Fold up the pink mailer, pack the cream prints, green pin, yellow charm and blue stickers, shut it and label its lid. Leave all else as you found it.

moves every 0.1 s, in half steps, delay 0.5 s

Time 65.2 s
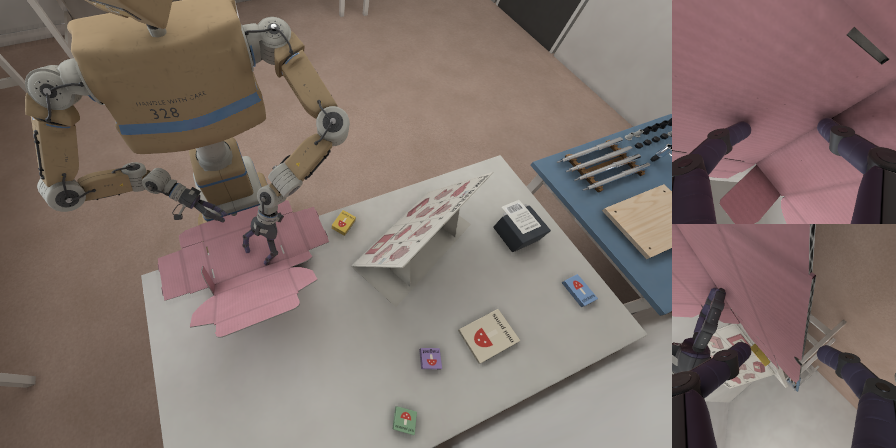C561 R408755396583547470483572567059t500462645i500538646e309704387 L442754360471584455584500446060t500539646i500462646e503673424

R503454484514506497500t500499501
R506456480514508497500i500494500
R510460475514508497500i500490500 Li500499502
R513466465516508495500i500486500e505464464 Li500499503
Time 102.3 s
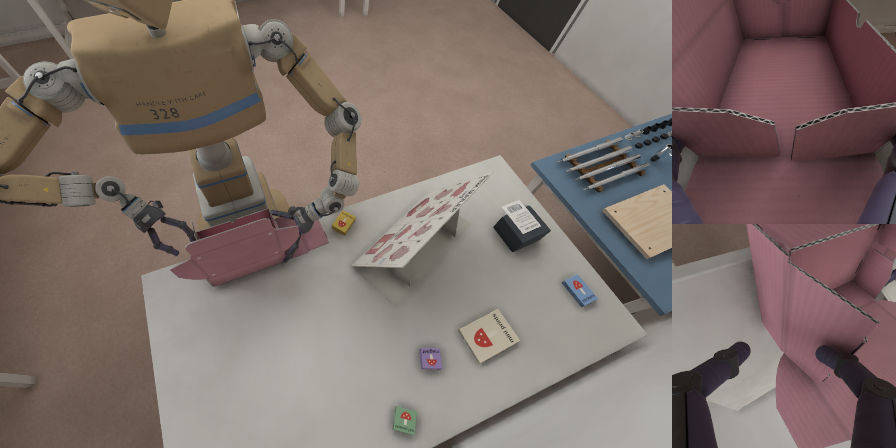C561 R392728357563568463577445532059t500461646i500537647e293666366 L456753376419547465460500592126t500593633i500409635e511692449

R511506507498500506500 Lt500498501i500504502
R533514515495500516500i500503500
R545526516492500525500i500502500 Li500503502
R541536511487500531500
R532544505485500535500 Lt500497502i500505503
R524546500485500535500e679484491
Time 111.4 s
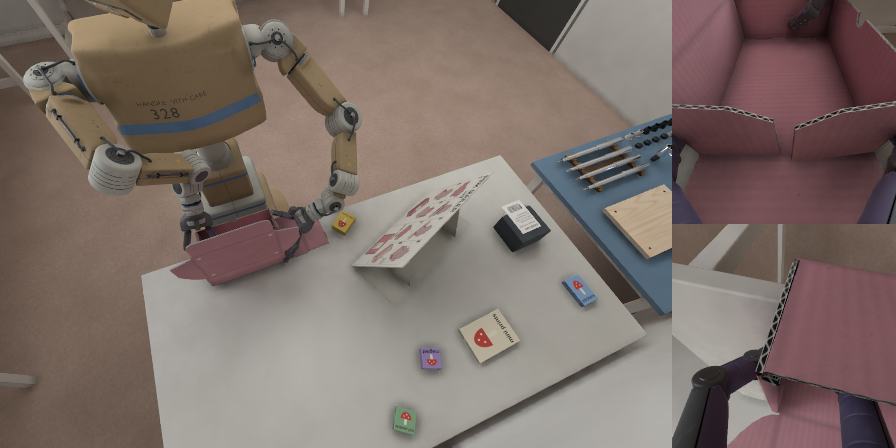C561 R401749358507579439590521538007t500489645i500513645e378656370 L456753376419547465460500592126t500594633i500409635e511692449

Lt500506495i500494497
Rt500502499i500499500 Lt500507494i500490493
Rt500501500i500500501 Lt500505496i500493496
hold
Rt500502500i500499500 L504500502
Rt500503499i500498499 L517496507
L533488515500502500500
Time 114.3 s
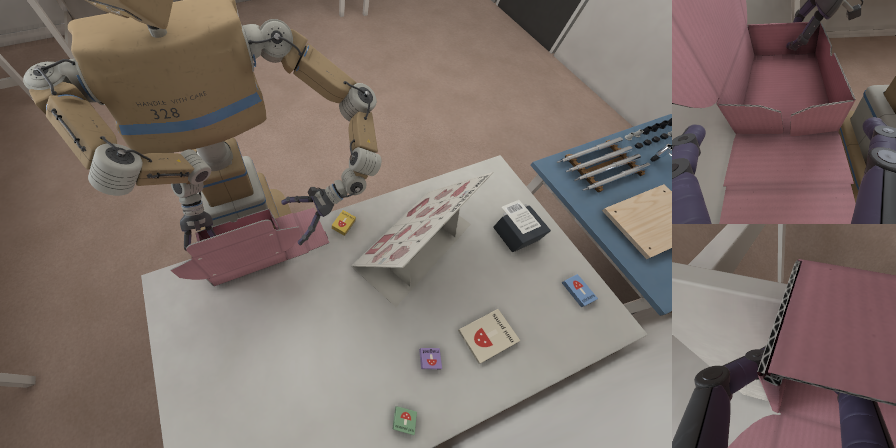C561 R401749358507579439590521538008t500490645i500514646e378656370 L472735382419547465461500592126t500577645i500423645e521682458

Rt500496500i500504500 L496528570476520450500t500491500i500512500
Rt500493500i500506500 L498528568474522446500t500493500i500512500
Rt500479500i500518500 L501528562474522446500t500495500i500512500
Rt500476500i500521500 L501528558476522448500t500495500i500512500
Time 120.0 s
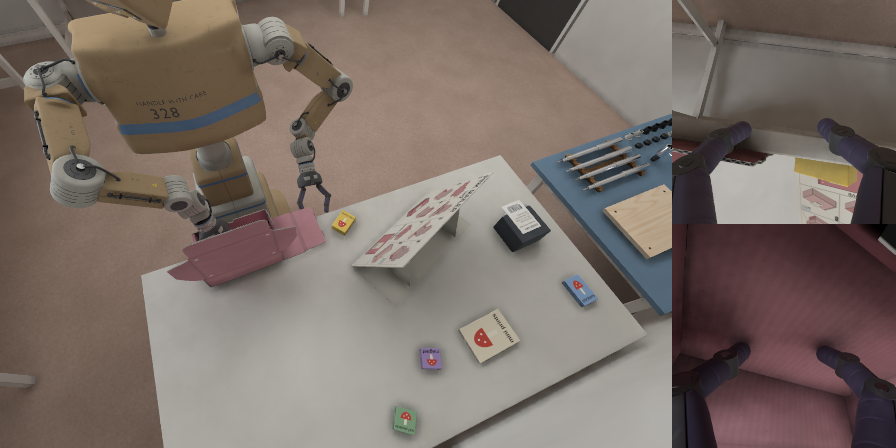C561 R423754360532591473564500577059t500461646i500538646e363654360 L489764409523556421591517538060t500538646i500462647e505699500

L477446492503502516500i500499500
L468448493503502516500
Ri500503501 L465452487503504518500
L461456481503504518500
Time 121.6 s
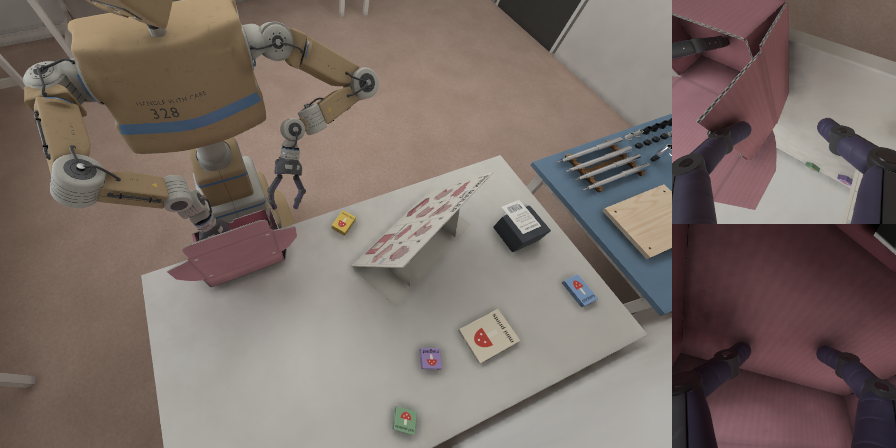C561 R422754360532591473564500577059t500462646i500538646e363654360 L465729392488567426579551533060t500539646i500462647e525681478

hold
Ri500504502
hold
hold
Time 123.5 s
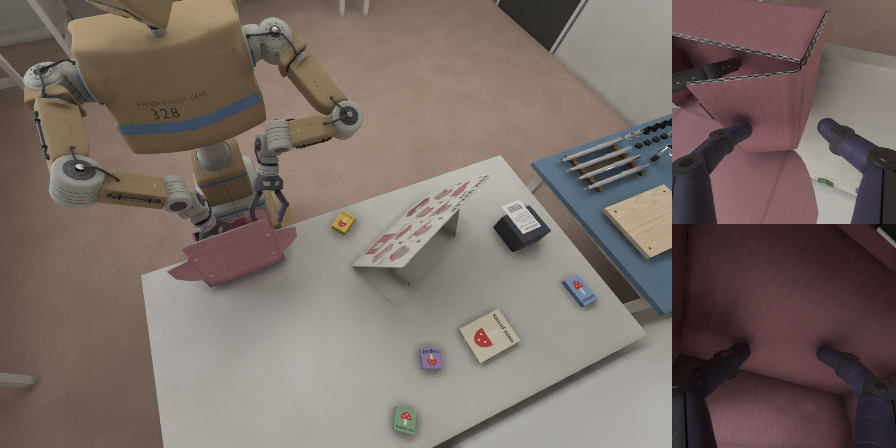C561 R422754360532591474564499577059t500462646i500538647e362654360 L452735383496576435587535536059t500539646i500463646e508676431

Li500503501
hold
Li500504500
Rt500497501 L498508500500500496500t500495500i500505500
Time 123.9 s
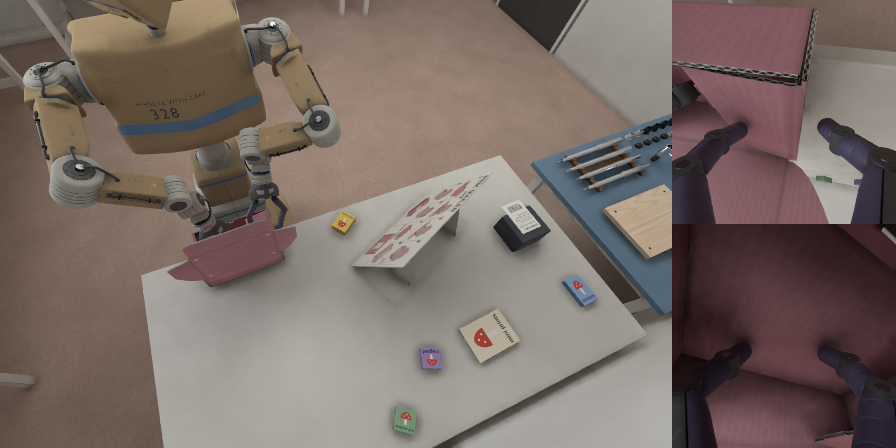C561 R422754360532591474564500577059t500462646i500538646e363654360 L452740380507579439590522538063t500539646i500459646e496665416

L492516497503500492500e465496481
L490520497505500490500t500495500i500505499e454488476
Ri500504502 L490518497505500488500t500495500i500505500e452486474
L494518500507500487500t500495500i500505500e446478474
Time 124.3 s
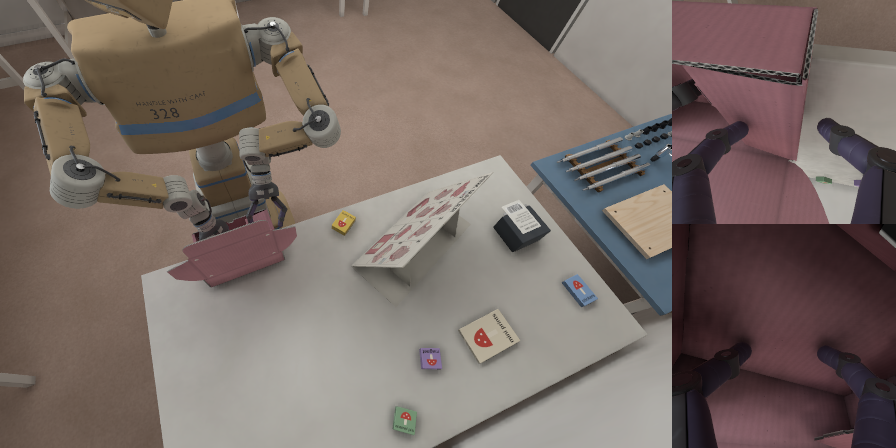C561 R422754360532591473564500577059t500462646i500538646e363654360 L452740380507579439590521538063t500539646i500460647e495665415

L496520500509498483500t500495500i500499500e432476472
L500520500510498479500t500495500e428478474
L502520502510500479500t500496499i500507499e433486483
Rt500497500 L504518502510500479500t500495499i500511499e441494489
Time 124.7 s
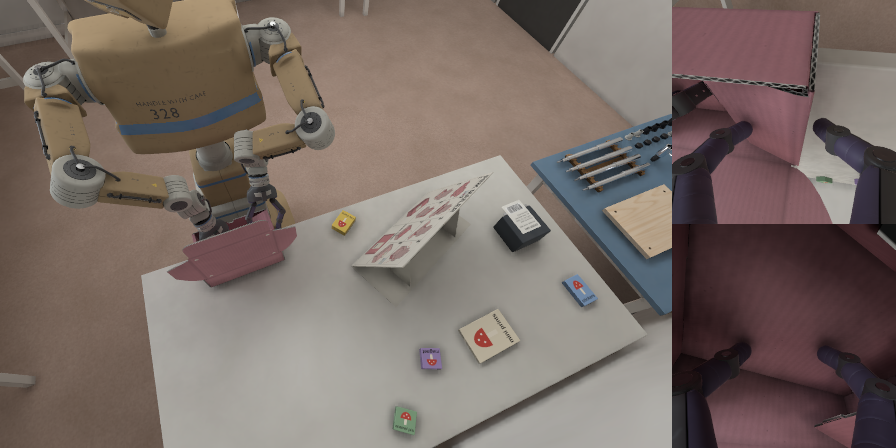C561 R422754360532591473564500577059t500462646i500538646e363654360 L451742380510580440591517538054t500534646i500464647e490664412

L504518502508500481500e448498492
Ri500505501 L504514502505500484500e460498495
L506508504505500490500t500496499i500508499e476502500
L506506504t500496499i500508499e490496499
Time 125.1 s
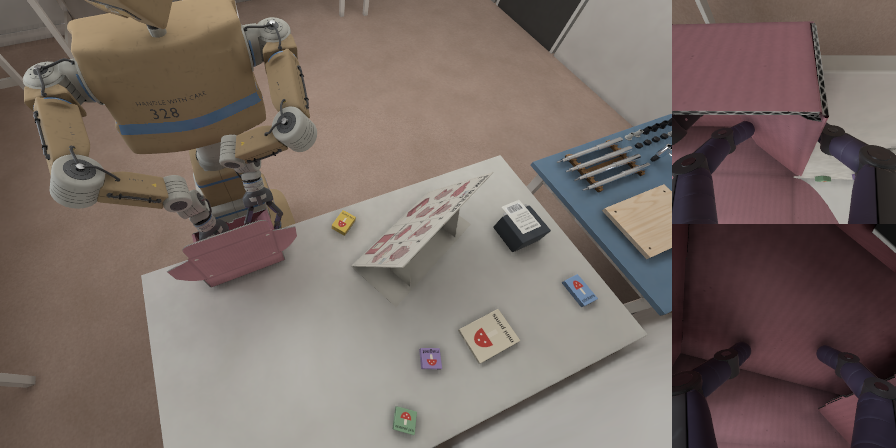C561 R422754360532591474564500577059t500462646i500538647e363654360 L450746379521581445592503539048t500529646i500464646e476660407

L508504505500500500500e498490498
L508500505498500504500t500497500i500507499e504486498
Rt500496501 L508498505498500506500i500507499e510486499
L508498505497500508500t500498500e516486499
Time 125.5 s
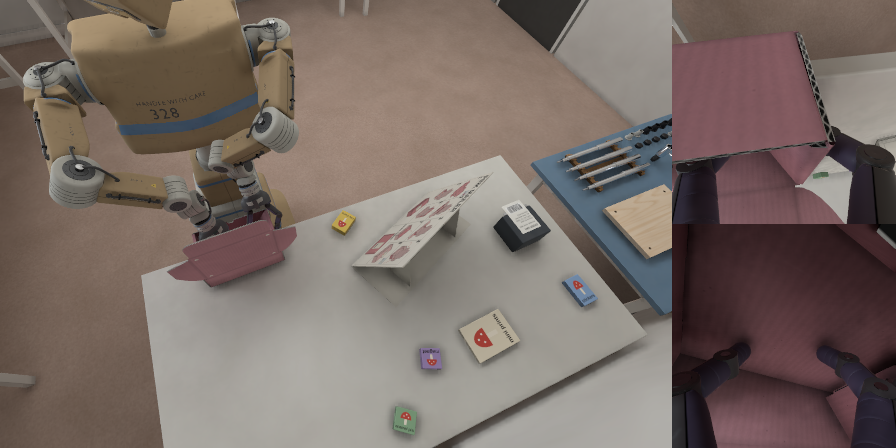C561 R422754360532591474564499577059t500462646i500538647e363654360 L451749380532580449591488539037t500525645i500471646e465659405

Lt500498500i500508498
L504500502t500498500i500508498
Li500508498
Lt500498500i500509498
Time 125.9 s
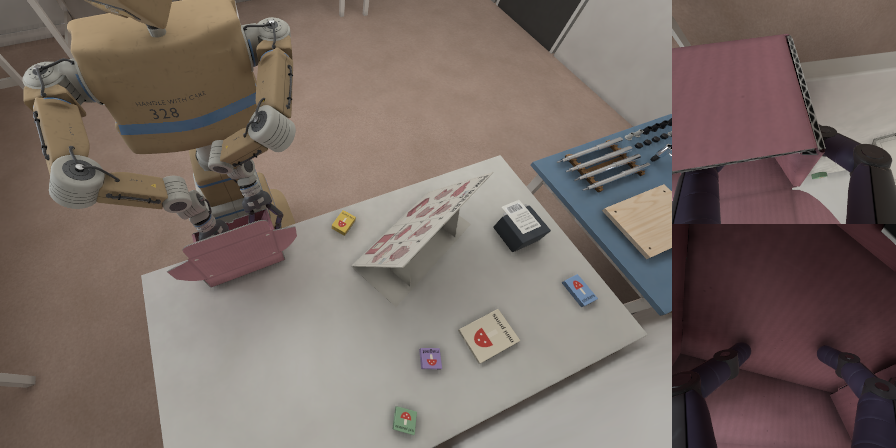C561 R422754360532591474564499577059t500462646i500538647e363654360 L452749380532580449591488539031t500521644i500474646e465657405

R500502502500500500500 L500502502t500497500i500511498
Lt500496499i500512497
Rt500499501 Lt500495499i500512497
Rt500502500i500499500 Lt500492498i500512497
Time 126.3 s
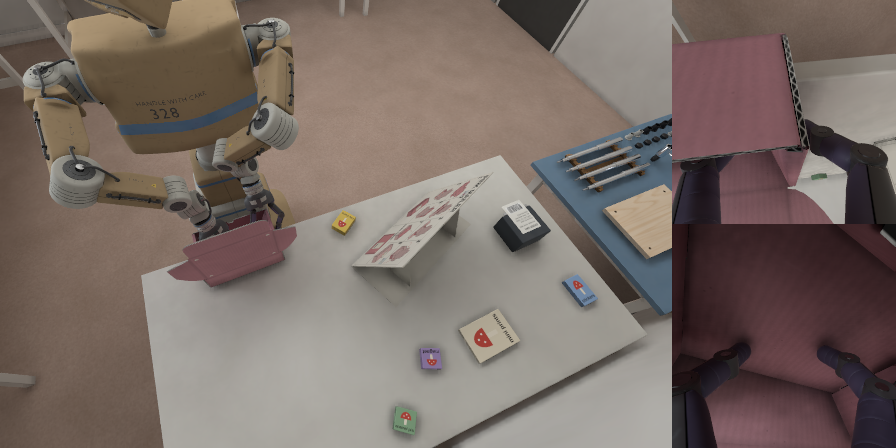C561 R422754360532591474564499577059t500462646i500538647e363654360 L453749381529581448592491539027t500518644i500475646e466655404

Lt500491497i500512496
R498506502t500507499i500490499 Lt500490496i500514496
R496516502500500502500t500518496i500473494 L502504502500500502500t500489496i500515495
R494522504t500528493i500459487 L502504504498500504500t500488495i500517494
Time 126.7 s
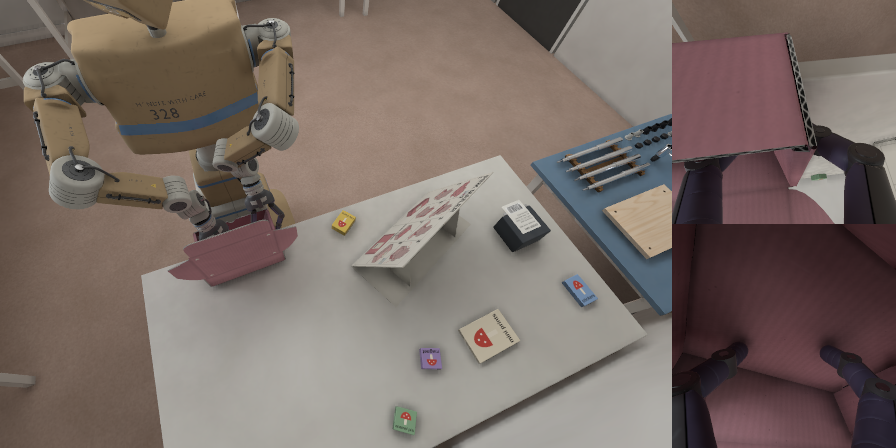C561 R423754360532591474564499577066t500459647i500541647e362654360 L453749381529581449592491539022t500517645i500479646e466655404

R492522503t500523494i500467490 L502504504t500488495i500518494
Rt500496502i500513504 L502504502500500502500t500487495i500519493
R499516510504502500500t500482504i500530508 L502502502498500506500t500486494i500520492
Rt500476506 L502502502495500512500i500522492
R496516504t500476505i500523504 L502502502495500514500t500485494i500523491
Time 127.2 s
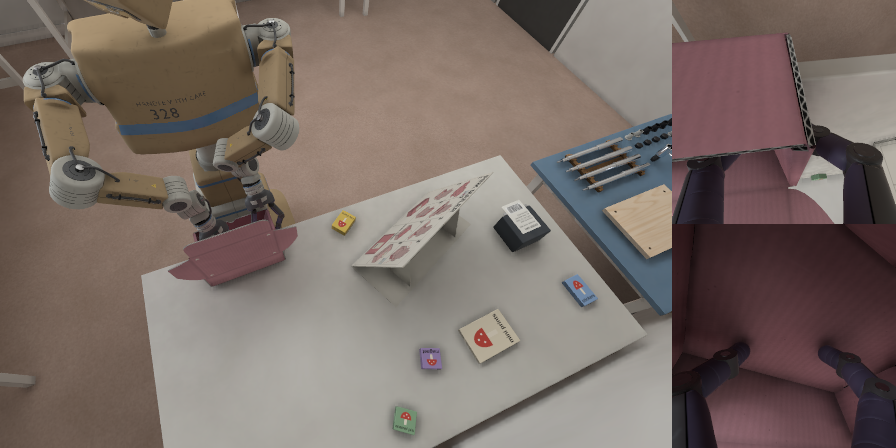C561 R423754360532591474564499577062t500461646i500539647e363654360 L453749381529581448592492539019t500516645i500480646e467655404

Rt500475504i500521503 L500502502495500512500t500485493i500524490
Rt500475503i500520503 Lt500484493i500526489
Rt500476502i500518502 Lt500483492i500527488
Rt500478501i500516502 Lt500482492i500528487
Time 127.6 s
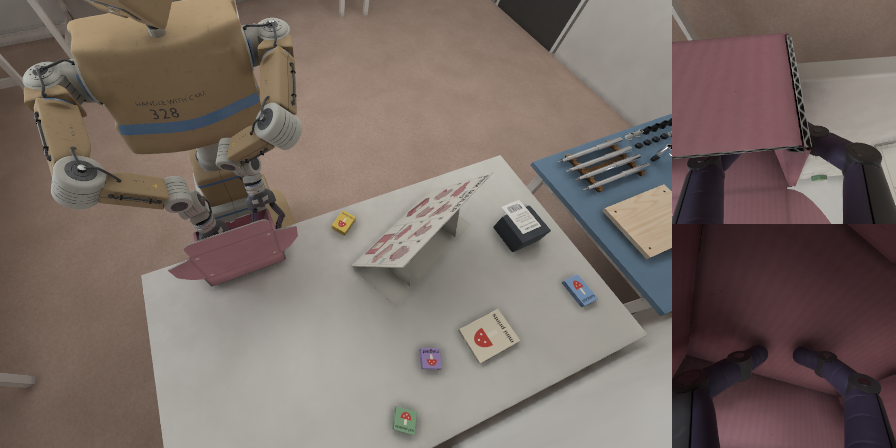C561 R422755360531591472564501576026t500476642i500519643e363655360 L454749381526581447592495539018t500515645i500481646e469655405

Ri500516501 L498502500502500498500i500529486
R494522500t500486500 L498502500505500492500t500481491i500530486
Rt500493500i500515502 L496504500505500486500t500480490i500531485
Rt500497500 L496504500505500482500
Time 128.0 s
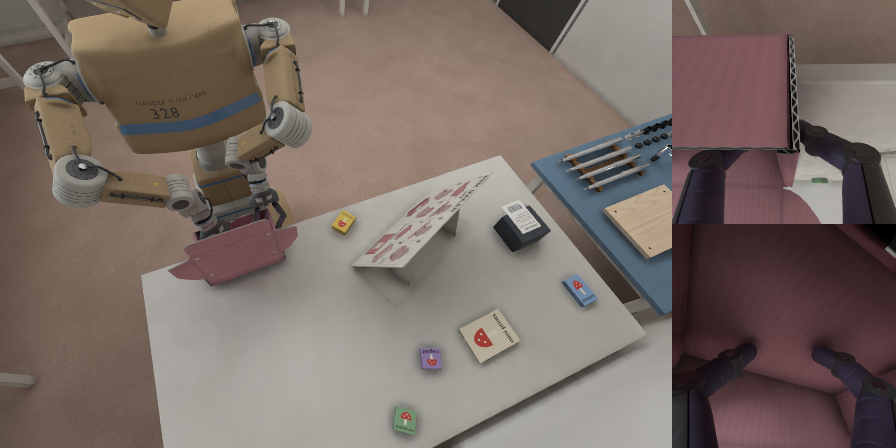C561 R423754360531591473565501576052t500465646i500534645e363654360 L454749381520581444592504539016t500514644i500481646e475655405

Rt500499500i500515502 L496506500507500483500t500478489i500532484
Rt500501500 L498506500507500485500t500477488i500533483
Rt500503500 L498508502505500486500t500475487i500534483
Rt500505500 L500508502
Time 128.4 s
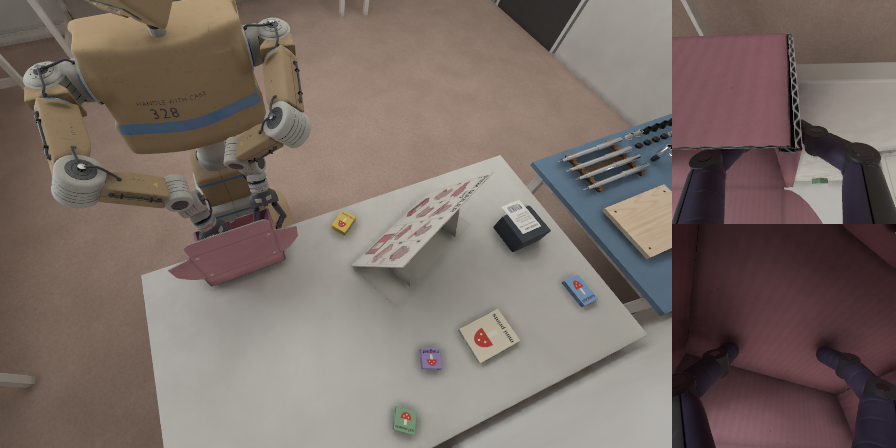C561 R422754360531591473565501576070t500450647i500537645e363654360 L454749381522581446592501539016t500514644i500482646e473654405

Rt500506500i500514502 Lt500473485i500535481
R498522506502500502500t500507500 L502508502504500496500
Rt500509500i500512503
Rt500510500
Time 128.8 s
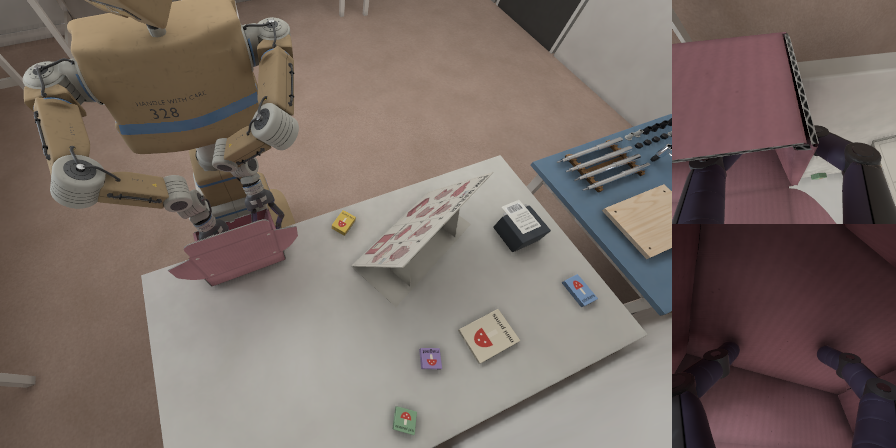C561 R422754360532591473565500576070t500451646i500538646e363654360 L454749381531580449592489538017t500515645i500482645e466656404

Rt500511500 L502508502502500498500
Rt500511500 L502506502500500504500
R501522508t500511499i500510502 L504506502497502510500
L502504502495502512500t500472484
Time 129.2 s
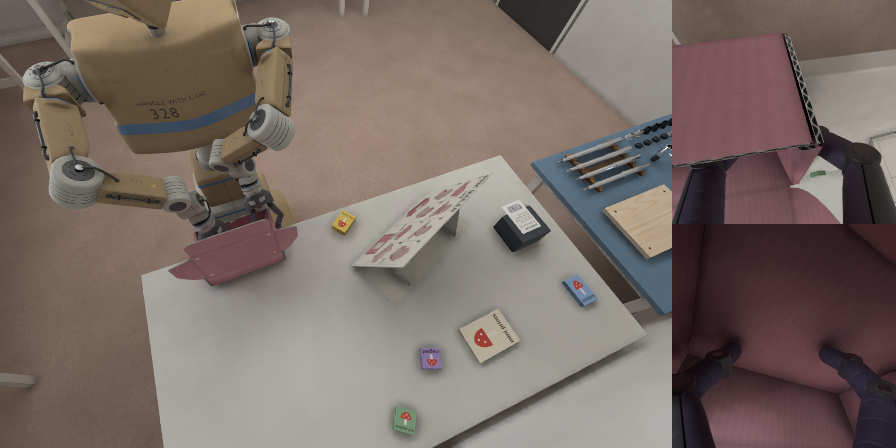C561 R422754359532591473564500577070t500453646i500540646e362654359 L453749381533580450591486539017t500516645i500482645e464656404

Rt500510499i500509502 L502502502495500514500
Rt500506500 L500502502495500516500e530490504
L498500502493500513500t500475486i500530484
Ri500510502 Lt500475486i500524487
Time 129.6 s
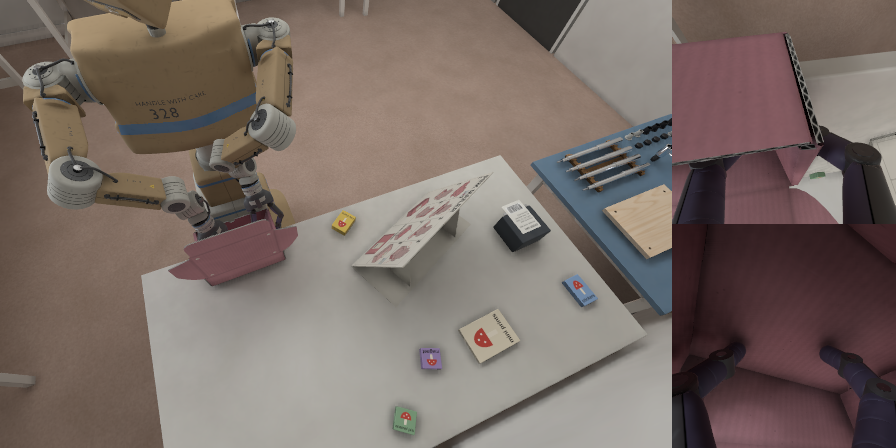C561 R422754359532591473564500576066t500457646i500541647e362654359 L454749381532580449591489539016t500516645i500483645e466656404

Rt500504500i500509502
hold
Rt500503500
L492500499500502500500
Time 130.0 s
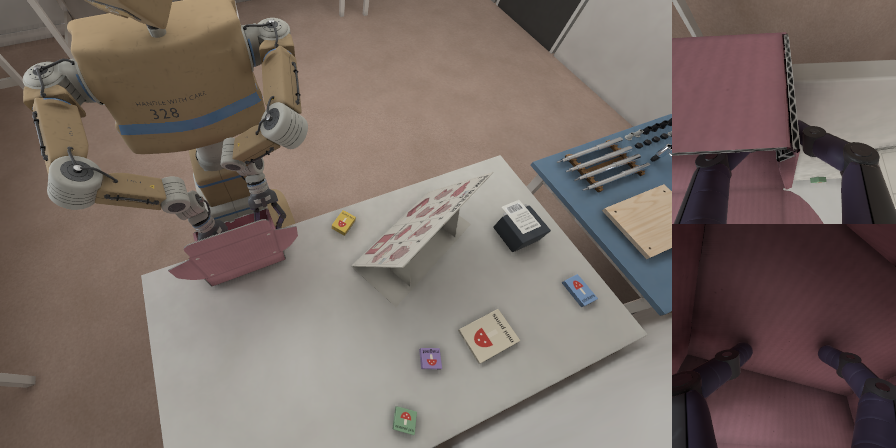C561 R422754359532591474564499577059t500463645i500539647e362654359 L455749381524581447592498539006t500512643i500489643e473655405

Rt500502501i500509502 L492502499502502494500
L492502499505500488500
Ri500509502 L490502499507500487500
Rt500502500 L490504499507500485500
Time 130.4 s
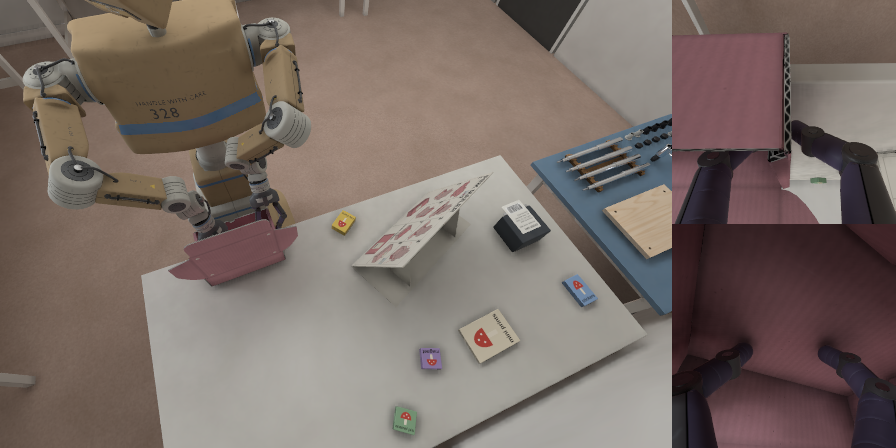C561 R422754359532591474564499577059t500464646i500539647e362654359 L455749381521581445592503539003t500510643i500491643e474654405

Rt500501500i500509502 L492504499505500484500
L492504499505500486500
hold
hold
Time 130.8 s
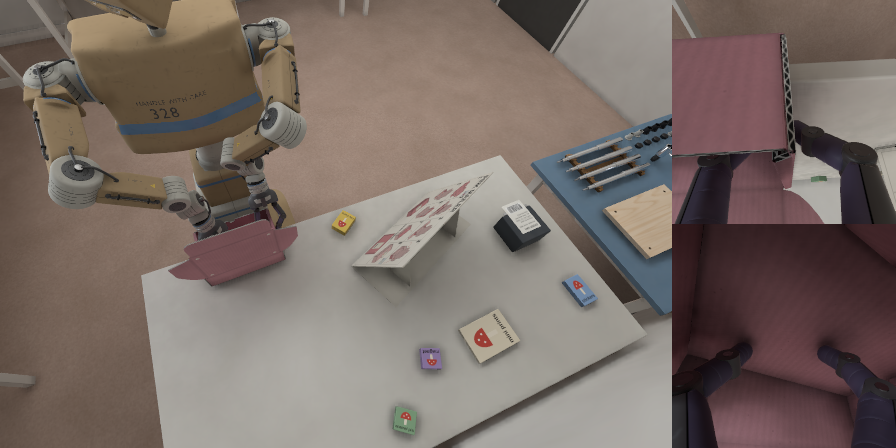C561 R422754360532591474564500577059t500463646i500539647e362654359 L455749381526581447592496539003t500510643i500491643e471655405

Rt500501500 L492504499502500496500
L492506499505500490500t500481490i500517493
Rt500500501 L492504499503500492500t500485493i500509497
Lt500488495i500504500
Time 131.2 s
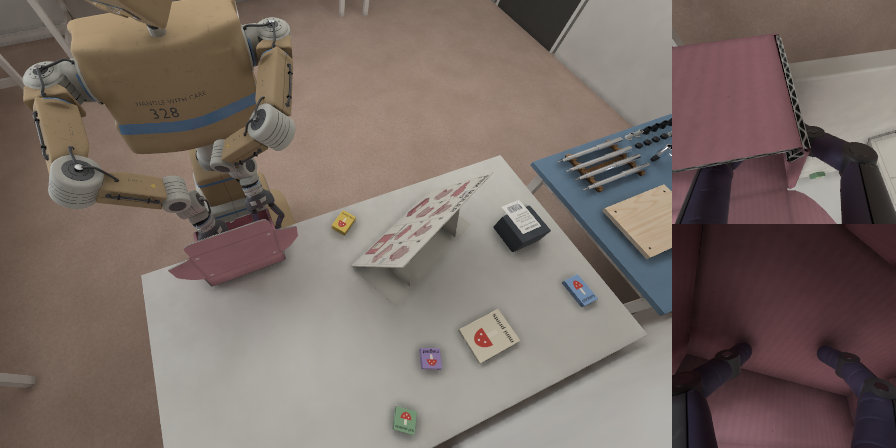C561 R422754360532591474564500577059t500463646i500538647e362654359 L455749381534580451591484538003t500511644i500491643e464656404

Ri500510501 Lt500490496i500500501
Lt500491496i500498501
Lt500492497
Rt500499500 Lt500493497i500498501
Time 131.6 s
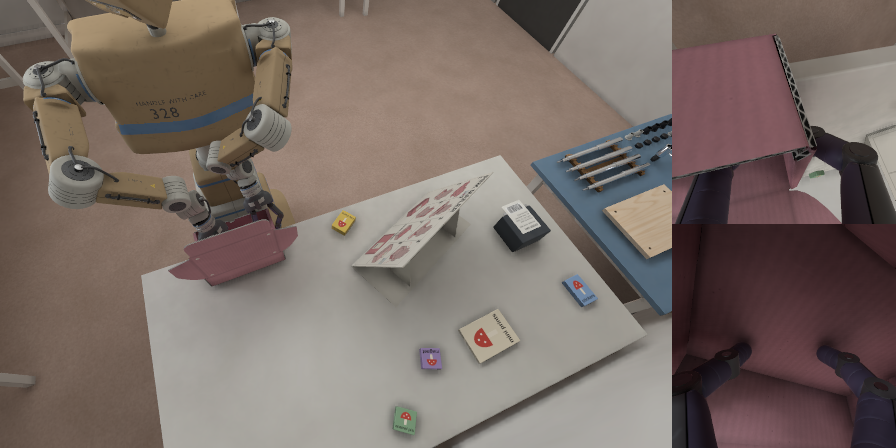C561 R422754360532591474564499577059t500462646i500538647e362654359 L454749381538579452590480538004t500512644i500492643e462656404

L494504500t500494498
Lt500495498
R498520504 Lt500494498i500506497
R498510504 Lt500486494i500518491
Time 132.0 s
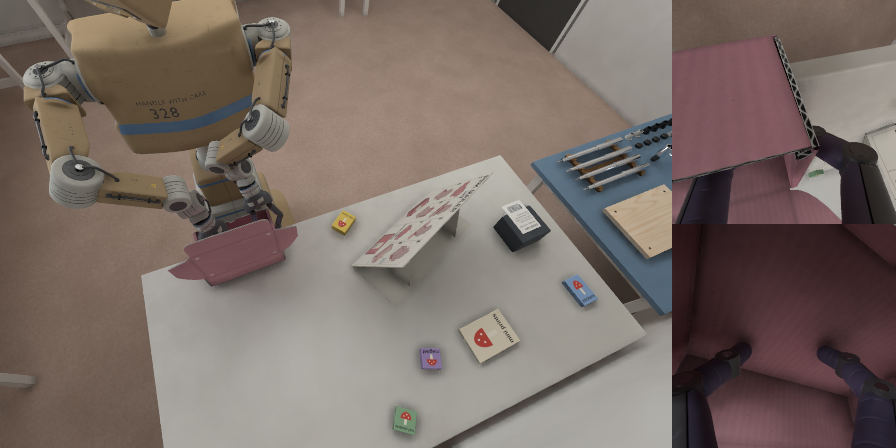C561 R422754360532591473565500576059t500463646i500538647e362654360 L454749381539579452590479538006t500512645i500489644e461657404

R498498504 Lt500477488i500529482
R498486504t500498500 Lt500476487i500526484
R498474504t500499500i500504501 Lt500475487i500527484
R496458506496496498500i500494499
R490446505494490496500i500492499e483452489 L500502500t500481491i500521489
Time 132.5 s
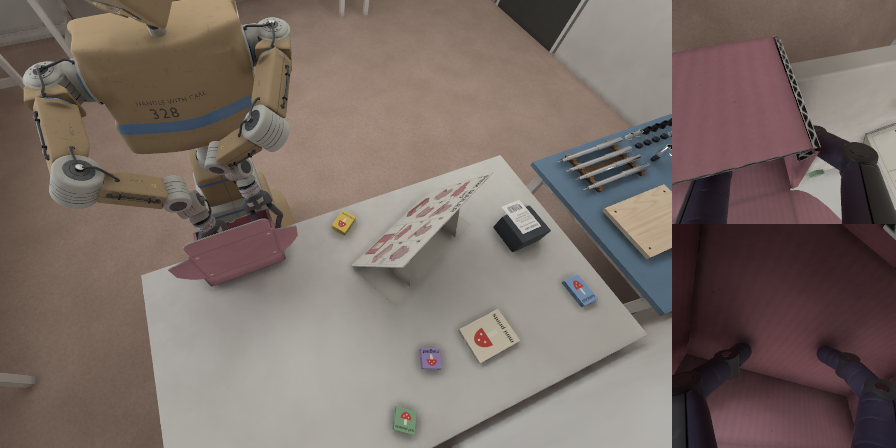C561 R422754360532591473564500576059t500462646i500538646e362654360 L454749381539579452590479538008t500513645i500489645e460657404

R470438502495486494500i500493499 L502502494
R450432496495486492500i500496499 L507502487t500483492i500519491
R433438489495486492500 L510504479500498500500t500485493i500518492
R423452484495486492500 L510504477t500490496i500510496
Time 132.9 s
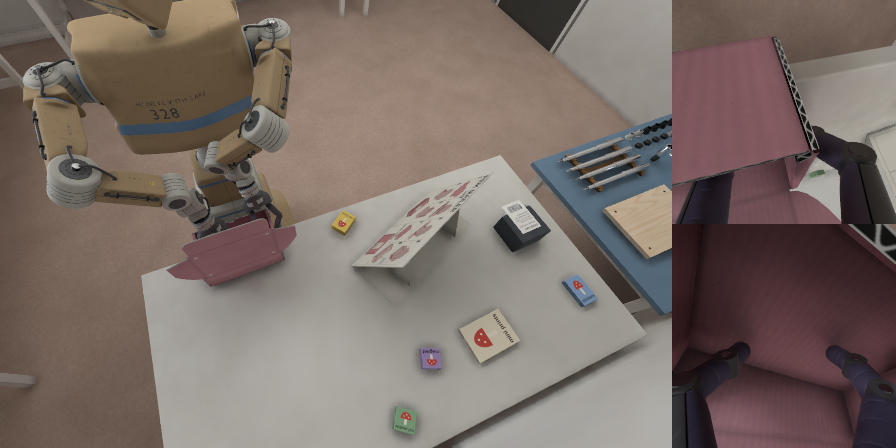C561 R422751360531591474564500577069t500461646i500547648e362652359 L454750381538579452590479538003t500511644i500491643e460657404

R415464481497488492500 L510502475500498500500t500487494i500514494
R411474479497488492500e350508496 L512502473t500484493i500517492
R409480479497488492500e336524513 L512504473t500485493i500516493
R409484479497488492500e333536533 L510504475500498500500t500489495i500510496
